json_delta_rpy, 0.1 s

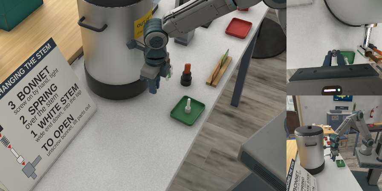R 470 319 134, 0 -1 -100, 36 -93 1, 16. Camera -207 962 1105, 51 -45 -73, -66 -76 1

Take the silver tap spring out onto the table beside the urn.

{"arm": {"position": {"x": -0.2, "y": 0.2, "z": -21.9}, "grip": 0.10}}
